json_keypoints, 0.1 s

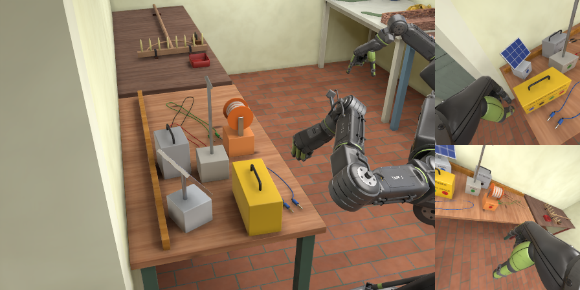R 353 -425 1198, 0 3 -100, 100 8 0, 58, tips 15 -3 126, 16 97 127, 6 44 73, -10 40 65, -21 39 59. L 399 202 1149, 16 -22 -96, -82 -58 0, 0, tips 15 -37 125, 16 -58 126, 6 -44 74, -10 -40 66, -22 -39 59. Base. Camera 103 1300 1891, 40 -75 -53, -89 -46 -3
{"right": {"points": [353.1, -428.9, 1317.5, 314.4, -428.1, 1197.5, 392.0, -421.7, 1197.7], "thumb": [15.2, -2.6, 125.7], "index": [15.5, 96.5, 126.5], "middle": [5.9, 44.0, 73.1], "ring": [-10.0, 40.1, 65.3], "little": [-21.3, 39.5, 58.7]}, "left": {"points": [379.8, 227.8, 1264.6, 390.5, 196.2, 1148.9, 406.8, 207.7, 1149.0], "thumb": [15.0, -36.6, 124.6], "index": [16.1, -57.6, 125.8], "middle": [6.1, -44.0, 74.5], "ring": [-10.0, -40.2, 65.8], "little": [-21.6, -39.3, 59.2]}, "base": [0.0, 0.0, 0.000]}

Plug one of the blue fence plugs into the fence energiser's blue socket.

{"right": {"points": [366.0, -391.9, 1290.3, 331.2, -388.9, 1170.0, 401.6, -377.6, 1171.1], "thumb": [15.2, 2.5, 126.7], "index": [15.5, 88.5, 127.5], "middle": [5.9, 43.0, 72.1], "ring": [-10.0, 40.1, 64.3], "little": [-21.3, 39.5, 57.7]}, "left": {"points": [380.0, 228.1, 1264.5, 390.7, 196.3, 1148.8, 407.0, 207.8, 1148.9], "thumb": [15.1, -36.6, 124.7], "index": [15.6, -57.9, 125.0], "middle": [6.1, -43.9, 74.6], "ring": [-10.1, -40.2, 65.9], "little": [-21.7, -39.3, 59.6]}, "base": [0.1, -0.2, 0.000]}
